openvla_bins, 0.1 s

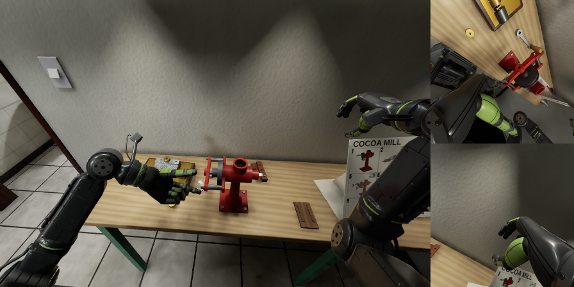R 365 -56 469, 3 38 93, 6 -92 38, 46, tips 15 16 124, 24 77 126, 6 77 125, -10 40 66, -21 39 60. L -56 112 470, 100 4 -6, -2 -65 -76, 69, tips 15 13 123, 15 -100 125, 6 -43 74, -10 -40 66, -22 -39 59. Base. Head 4 40. Camera 605, 0 -77 -64

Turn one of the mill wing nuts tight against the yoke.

128 128 128 128 128 128 121 128 128 128 128 128 128 128 128 128 128 128 128 128 128 128 128 130 135 128 128 128 195 128 128 128 128 127 128 128 128 128 128 128 128 128 128 128 128 128 128 128 128
